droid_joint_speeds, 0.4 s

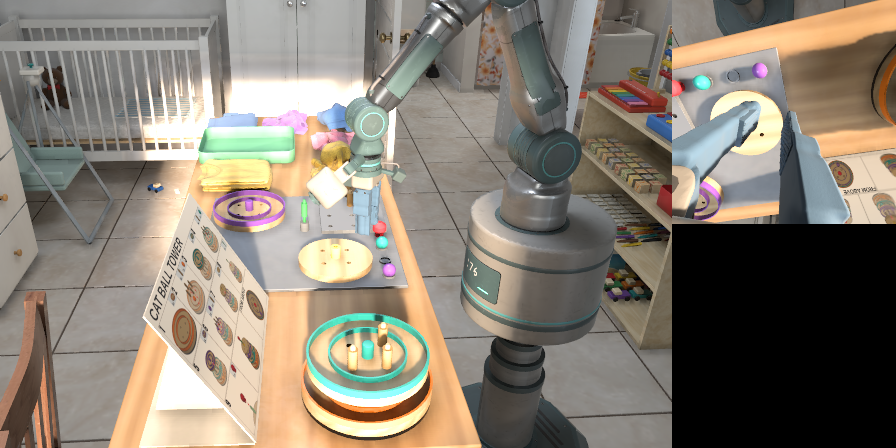R joints 5 17 123 1 40 39, 458 -37 159, 0 1 -100, 71 70 1, 30. Torso joints 170. Base. Camera 977 1077 823, -33 -82 -47, -93 37 1

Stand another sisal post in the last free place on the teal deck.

[0.58, 0.01, 0.08, 0.01, -0.09, -0.42, 0.66, 0.000, 0.000, 0.000, 0.000]
